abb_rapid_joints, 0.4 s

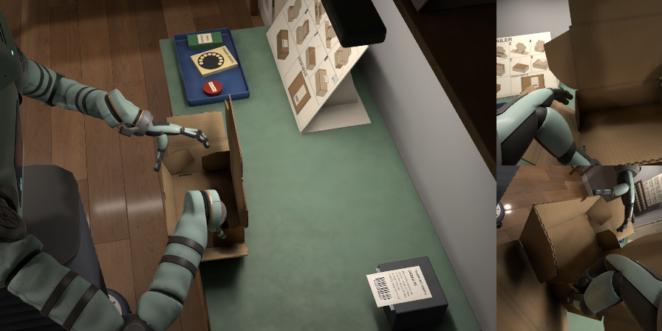R joints 56 50 -48 108 90 -76 -14, 500 -109 848, 31 -14 -94, 3 99 -14, 0, tips 12 30 103, 16 40 104, 3 40 104. L joints 17 39 -29 136 30 -75 103, 443 107 866, 27 -60 -76, -96 -23 -16, 81, tips 14 27 94, 18 -104 94, 3 -105 95. Torso joints 206. Base. Camera 399 -1007 2095, 12 65 -75, 98 -19 -1
T_ROB_R: MoveAbsJ [56.3,50.2,-47.9,108.4,89.7,-76.1,-13.6], vmax, fine, tool0;
T_ROB_R: g_MoveTo 0.0;
T_ROB_R: Set_thumb [11.9,29.6,103.2];
T_ROB_R: Set_index [16.4,39.7,104.5];
T_ROB_R: Set_middle [2.9,40.2,103.6];
T_ROB_L: MoveAbsJ [17.2,39.0,-29.0,135.7,30.0,-75.0,102.7], vmax, fine, tool0;
T_ROB_L: g_MoveTo 80.6;
T_ROB_L: Set_thumb [14.2,27.0,93.5];
T_ROB_L: Set_index [17.6,-104.5,93.6];
T_ROB_L: Set_middle [3.3,-105.2,95.0];
Set_torso [205.9];
Set_base [0.0,0.0,0.0];

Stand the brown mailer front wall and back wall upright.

T_ROB_R: MoveAbsJ [56.4,50.0,-48.0,107.8,89.9,-76.1,-13.9], vmax, fine, tool0;
T_ROB_R: Set_thumb [13.2,50.6,94.2];
T_ROB_R: Set_index [16.4,25.5,97.3];
T_ROB_R: Set_middle [3.6,36.1,101.5];
T_ROB_L: MoveAbsJ [21.5,44.4,-29.1,131.2,40.5,-67.9,97.1], vmax, fine, tool0;
T_ROB_L: Set_thumb [10.5,25.1,93.7];
T_ROB_L: Set_index [17.6,-105.3,93.3];
T_ROB_L: Set_middle [3.3,-105.2,94.9];
Set_base [0.0,0.1,0.0];
